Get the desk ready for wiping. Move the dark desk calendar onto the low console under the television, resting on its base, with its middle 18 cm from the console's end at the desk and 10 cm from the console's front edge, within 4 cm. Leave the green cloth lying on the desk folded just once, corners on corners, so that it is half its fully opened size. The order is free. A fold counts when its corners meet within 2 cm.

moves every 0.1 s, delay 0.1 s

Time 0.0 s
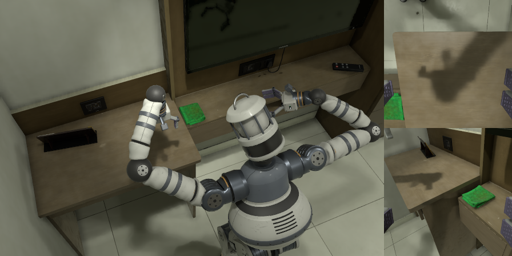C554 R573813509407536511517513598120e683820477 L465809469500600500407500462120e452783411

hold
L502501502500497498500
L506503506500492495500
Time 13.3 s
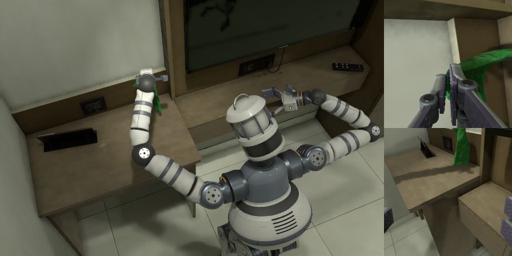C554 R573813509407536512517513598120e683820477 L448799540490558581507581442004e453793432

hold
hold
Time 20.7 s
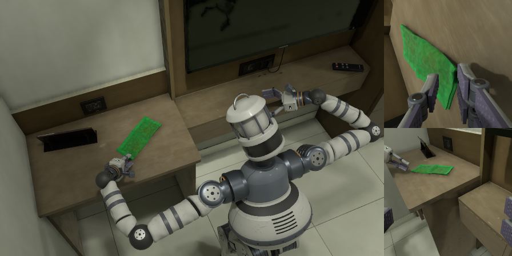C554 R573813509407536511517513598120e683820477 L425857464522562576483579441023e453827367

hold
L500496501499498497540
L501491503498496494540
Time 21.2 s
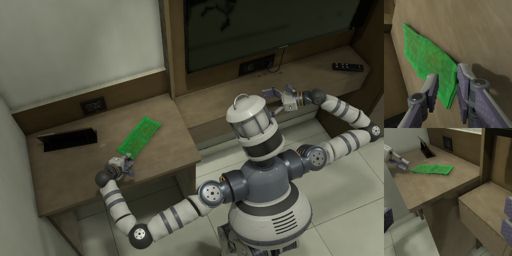C554 R573813509407536512517513598120e683820477 L425855465522562575488578439023e452827367

L501481506494491486540
L502481506494491486540
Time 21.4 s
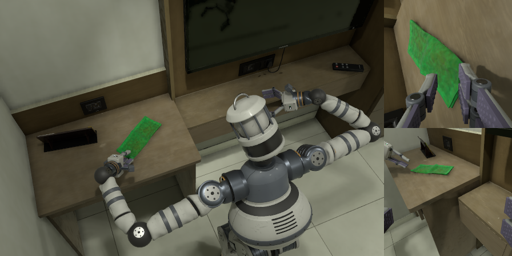C554 R573813509407536512517513598120e683820477 L425850466524563574502576435045e450825370

L502480507494490486540
L502480508494490486540
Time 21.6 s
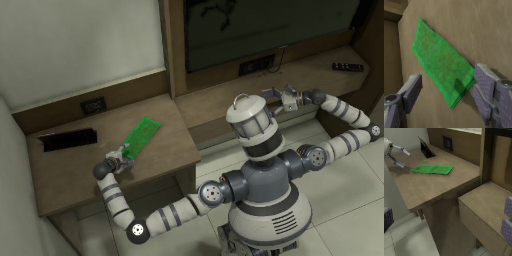C554 R573813509407536512517513598120e683820477 L425846467525564573515572432067e449824372

L502483509494490487540
L502485510494490487521
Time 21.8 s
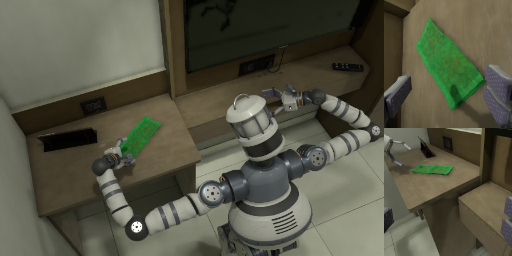C554 R573813509407536512517513598120e683820477 L426842469526564572527567431109e448823375

L502487513494490487500
L502489515494490487500
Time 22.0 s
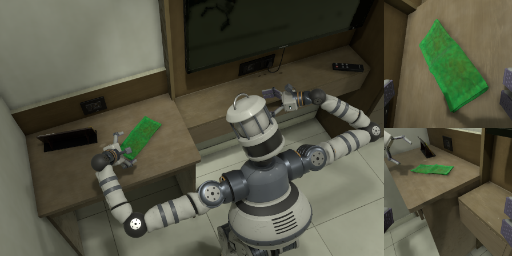C554 R573813509407536512517513598120e683820477 L426839472527565571539560430120e446821378

L502491516493490488500
L502491517493489488500
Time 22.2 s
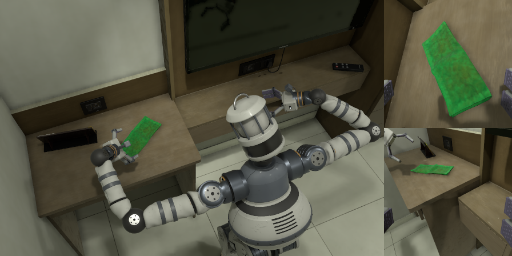C554 R573813509407536512517513598120e683820477 L426837474528566570547555431120e446820380

L502492518493489488500
L502492517493489488500
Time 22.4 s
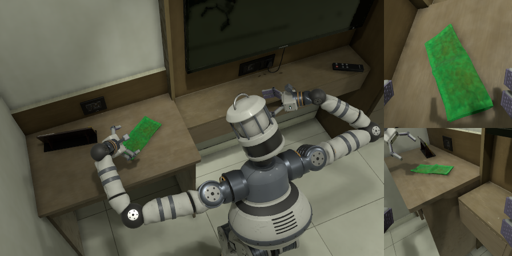C554 R573813509407536512517513598120e683820477 L427835478528567569557546432120e444819384

L502492517493489488500
L502492517494489488500
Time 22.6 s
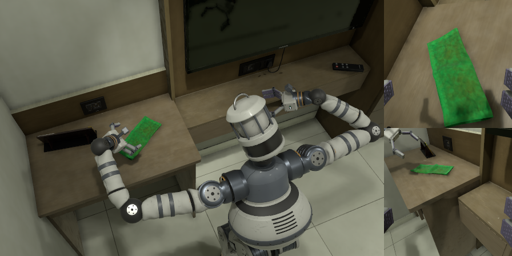C554 R573813509407536512517513598120e683820477 L427833481529568567567536435120e443817388

L502492517494489488500
L502492517493489488500
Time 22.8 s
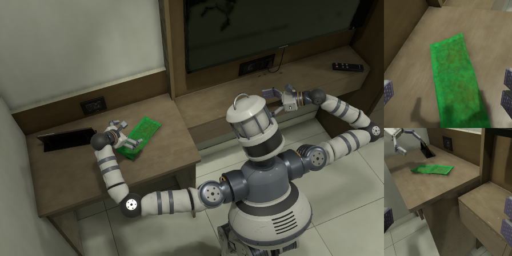C554 R573813509407536512517513598120e683820477 L428832485530568567575527439120e443815392

L503493517493490489500
L503493516494490490500
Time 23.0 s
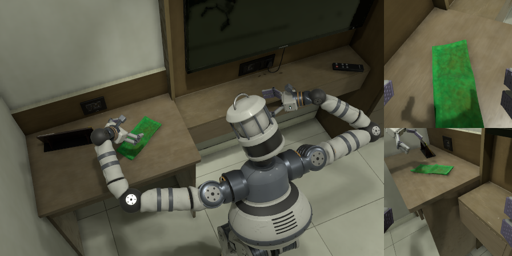C554 R573813509407536512517513598120e683820477 L428830490532569565583514446120e442812399

L502494513496492492500
L501496509497494494500
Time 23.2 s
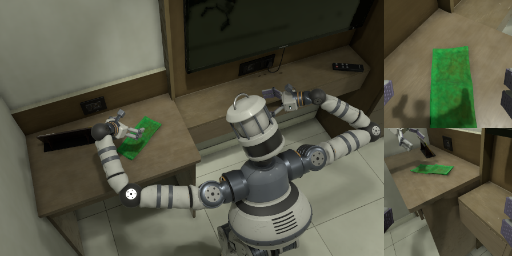C554 R573813509407536512517513598120e683820477 L429828493532570564587505451120e442811402

L500498504
hold
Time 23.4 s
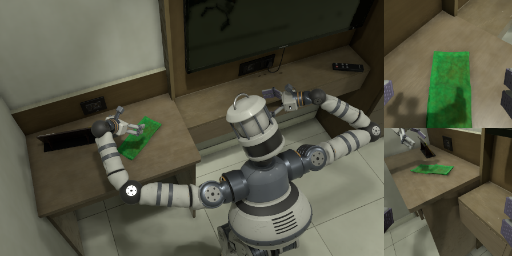C554 R573813509407536512517513598120e683820477 L429827495533570564589501454120e442810403

L499500500500500500500
hold
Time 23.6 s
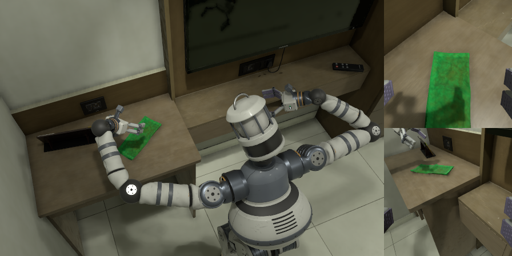C554 R573813509407536512517513598120e683820477 L429827495532570564589501454120e442810403

L500500500
L500500500500499500500
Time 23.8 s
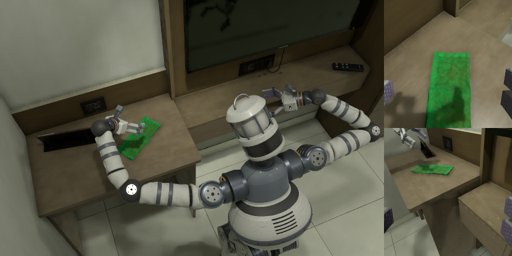C554 R573813509407536512517513598120e683820477 L429827495533570564589500454120e442810403

L497500500501496500500
L492500500502492499500
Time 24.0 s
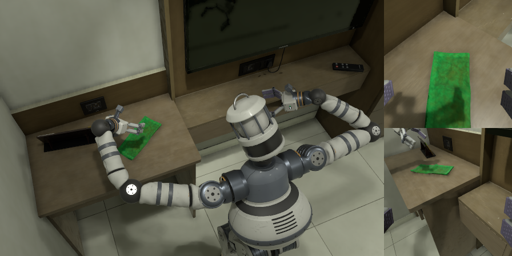C554 R573813509407536512517513598120e683820477 L428827495532570564590500456120e442811402

L488500500504488499500
L486500500504484499500
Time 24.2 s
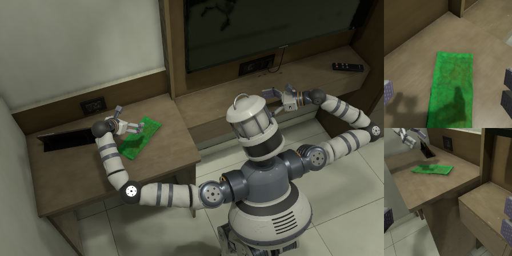C554 R573813509407536511517513598120e683820477 L426827495528568568592500462120e442812400

L485500500504482498500
L483500500504482498500
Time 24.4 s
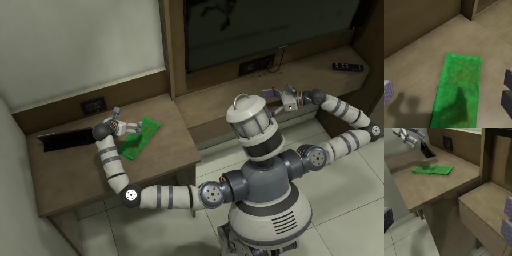C554 R573813509407536511517513598120e683820477 L423827495519566573597501474120e442813396

L483501500505482499500
L484501499505482499500
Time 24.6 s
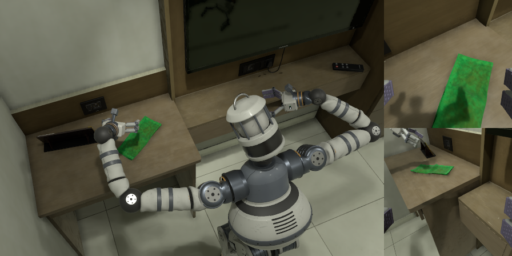C554 R573813509407536511517513598120e683820477 L420827495510563577599500487120e443814393

L484500499504482498500
L483500500504482498500
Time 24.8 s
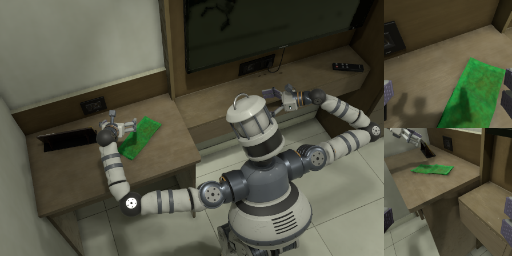C554 R573813509407536511517513598120e683820477 L416828494500560580600499501120e443815390

L483500500505482499500
L484500499505482499500
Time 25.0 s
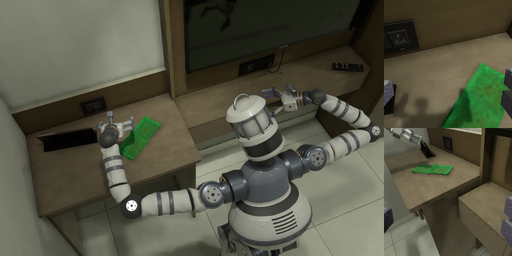C554 R573813509407536511517513598120e683820477 L412828494490558581599497514120e443816389

L484500499504482498500
L484501500504482498500
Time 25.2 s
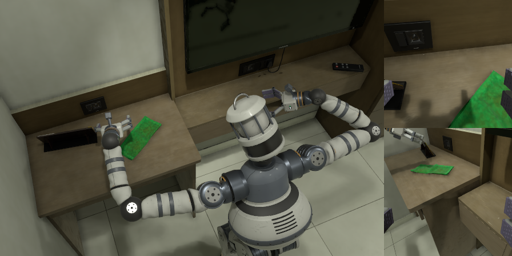C554 R573813509407536511517513598120e683820477 L410828494482556581597496524120e443817388

L484501500504482499500
L483501499504482499500
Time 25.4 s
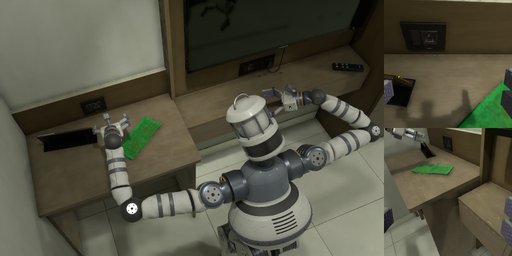C554 R573813509407536512517513598120e683820477 L405828494470553579592494540120e444817388

L484500499505482498500
L484500499505482498500
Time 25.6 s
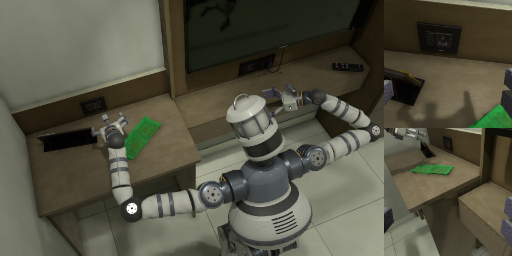C554 R573813509407536512517513598120e683820477 L403828494462552577587492548120e444817388

L484500499504482499500
L484501499504482499500
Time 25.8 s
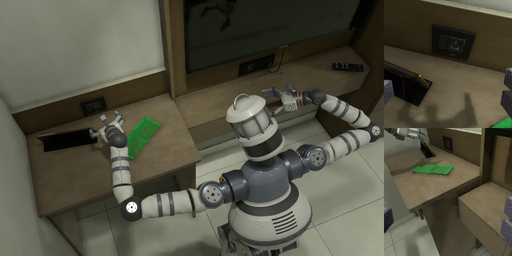C554 R573813509407536512517513598120e683820477 L398828494451549572578488562120e443817390

L484501499504482498500
L483501498504481498500
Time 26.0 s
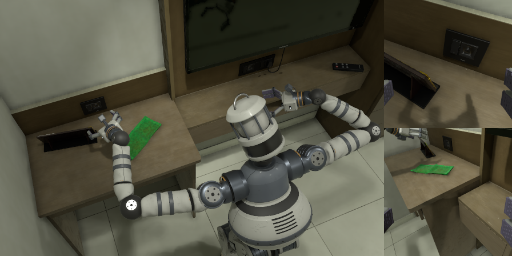C554 R573813509407536512517513598120e683820477 L395828493442548566569485571120e443816392

L483500498504481499500
L484500498504482499500
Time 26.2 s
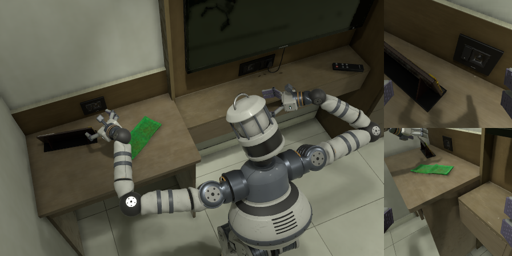C554 R573813509407536512517513598120e683820477 L391828493434547559558482579120e442815395

L485500498505482499500
L485501499504482499500
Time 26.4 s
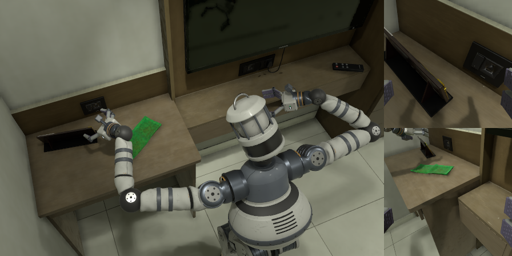C554 R573813509407536512517513598120e683820477 L388828493427545551547479586120e442814399

L484501499504482498500
L484501499504482498500e500498523
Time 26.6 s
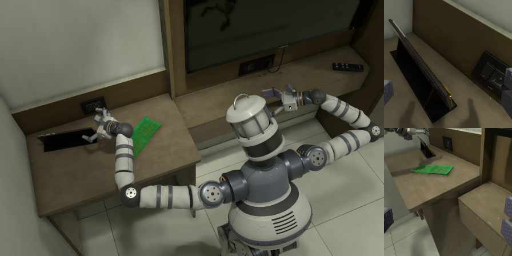C554 R573813509407536512517513598120e683820477 L385828492423545545538476589120e442813401

L485501498504482499500e500498525
L485502498504482499500e501497526
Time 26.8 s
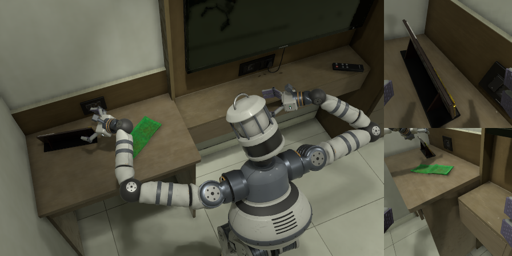C554 R573814509407536512517513598120e683820477 L381829492417545533522472593120e442812409

L485500499504482498500e504495527
L485502498504482498500e506496530
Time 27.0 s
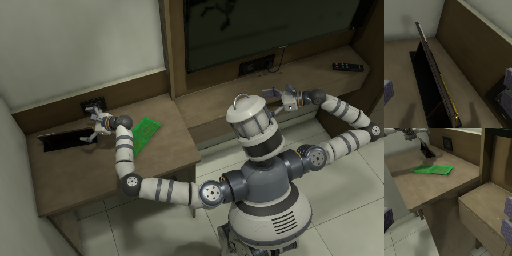C554 R573813509407536512517513598120e683820477 L378829491414545523509469595120e443811414

L485501498504482499500e507498530
L486501498504483499500
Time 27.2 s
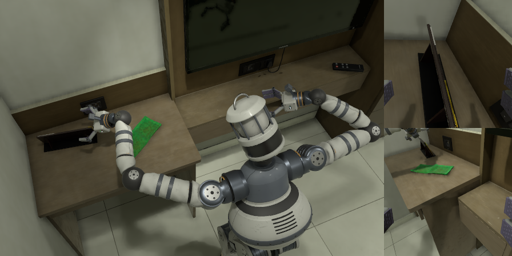C554 R573813509407536512517513598120e683820477 L374829491412545513496466594120e444811421

L489501499503487499500
L493500500502491499500
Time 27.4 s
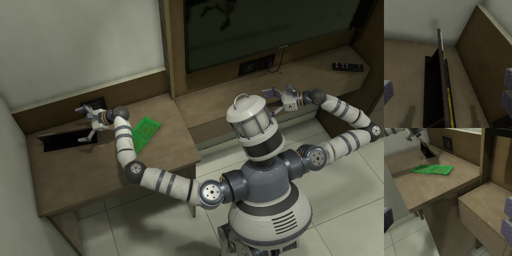C554 R573813509407536512517513598120e683820477 L371829491411546503484463592120e446810426

hold
L499501500500499500500
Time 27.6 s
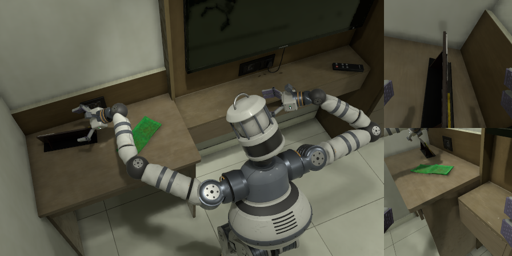C554 R573813509407536512517513598120e683820477 L370829491411546499479462590120e446810429

hold
hold
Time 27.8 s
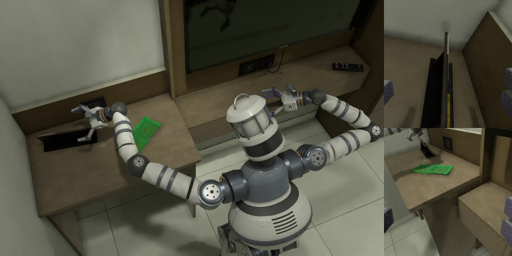C554 R573813509407536512517513598120e683820477 L370829491411546499479462590120e446810429

L494510502500500500460
L487520503500500500460
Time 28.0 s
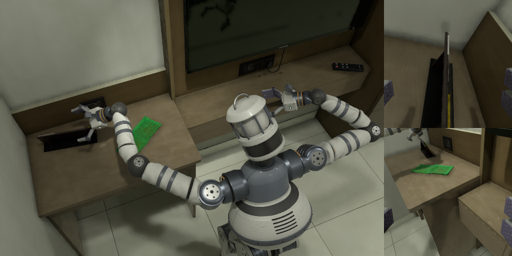C554 R573813509407536512517513598120e683820477 L370829491411546499479462590120e447811430

L483526505499501500460
L484526505
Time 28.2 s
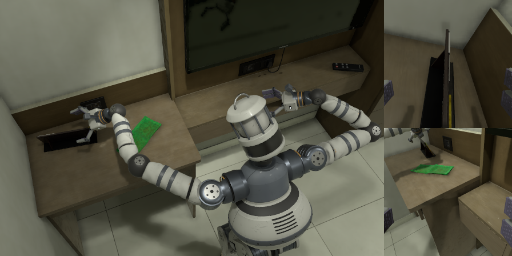C554 R573813509407536512517513598120e683820477 L367833491411546498479462590120e447812431

L486522505500501500460
L489517504501500500460
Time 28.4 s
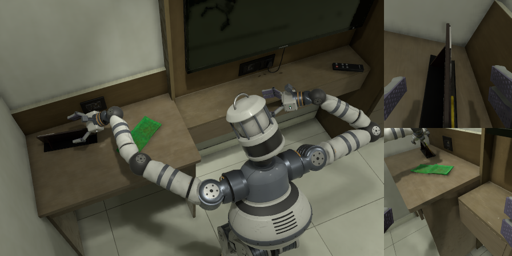C554 R573813509407536512517513598120e683820477 L363840492411546498479463591080e449815436

L494509503501500500460
L498503502500501500460
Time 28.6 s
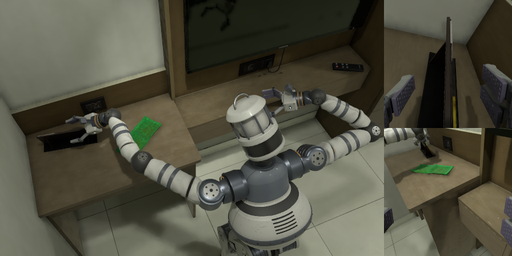C554 R573813509407536512517513598120e683820477 L361843493412547498479463590077e450817438

L500500500500501500467
L500500500
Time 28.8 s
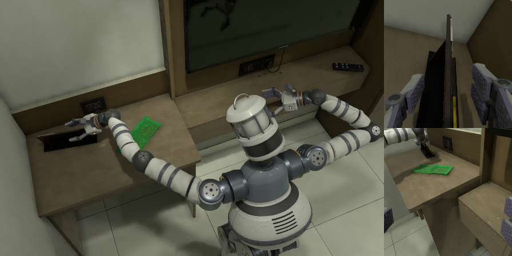C554 R573813509407536512517513598120e683820477 L360844493412547499479463591040e449817438

hold
hold
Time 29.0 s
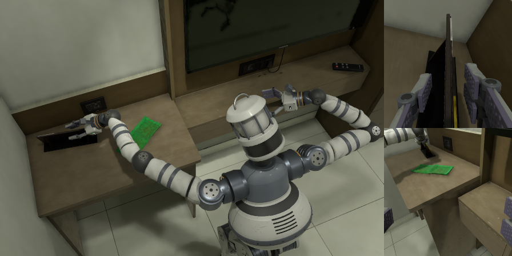C554 R573813509407536512517513598120e683820477 L360844493412547499479463590040e449817438

hold
hold
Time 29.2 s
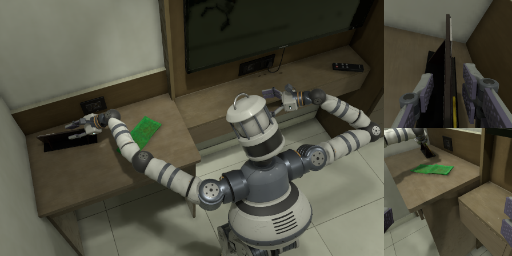C554 R573813509407536512517513598120e683820477 L360844493412547499479463590036e449817438

hold
L500500500500500500464
hold
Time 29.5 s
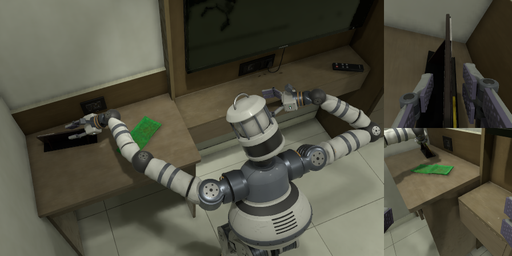C554 R573813509407536512517513598120e683820477 L360844493412547499479463591033e449817438

hold
hold
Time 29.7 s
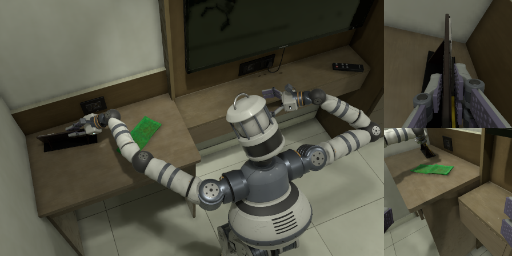C554 R573813509407536512517513598120e683820477 L360844493412547499479463590011e449817438

hold
hold
L502490501
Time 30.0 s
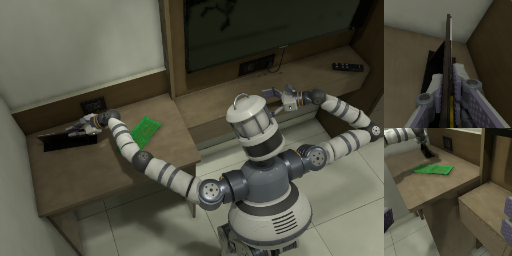C554 R573813509407536512517513598120e683820477 L360844493412547499479463590011e449817438

L506481502500501501500
L518478504500503501500
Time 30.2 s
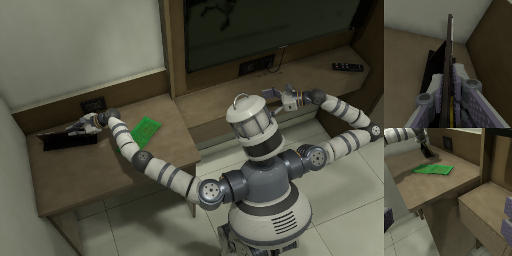C554 R573813509407536511517513598120e683820477 L362840493412547499480463591010e449815437

L531482506500505501500
L541485508500506501500
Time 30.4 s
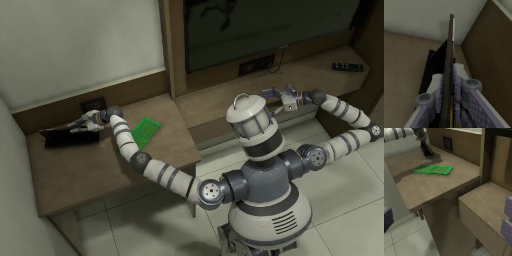C554 R573813509407536511517513598120e683820477 L368836495411546503483463591010e447813432

L548487509500508500500
L552490509500511500500
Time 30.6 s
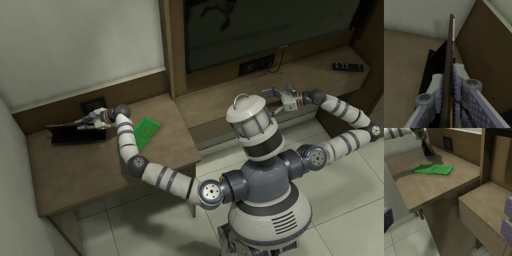C554 R573813509407536511517513598120e683820477 L375834496411546506487462592010e446812429

L552493507500513500500
L551497506500515500500
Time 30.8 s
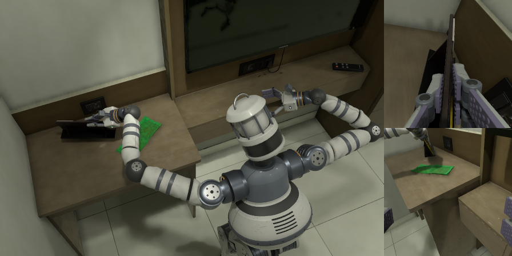C554 R573813509407536511517513598120e683820477 L389832499412545517498462593010e444811422

L551499506500517499500
L551500506499518500500
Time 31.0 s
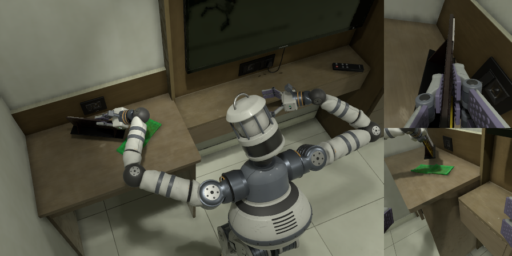C554 R573813509407536511517513598120e683820477 L400831500415546528510462592010e443811417

L550500506499518500500
L550501506500519500500
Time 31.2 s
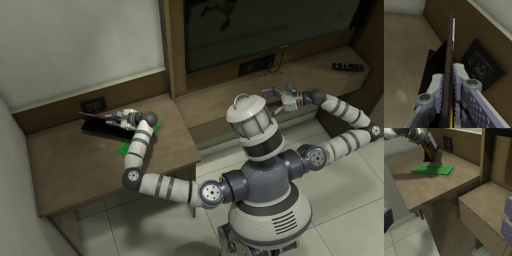C554 R573813509407536511517513598120e683820477 L408831501418545536519463591010e443811415

L550500506500519499500
L550500505500518500500
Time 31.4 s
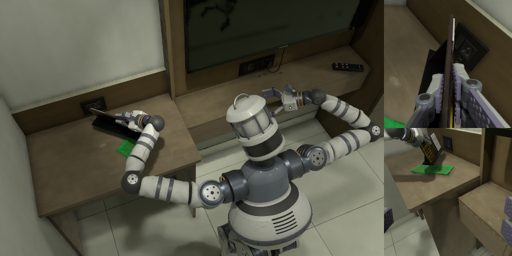C554 R573813509407536511517513598120e683820477 L419832502424546547532463587010e442811412

L551500506500518500500
L551501506500519500500
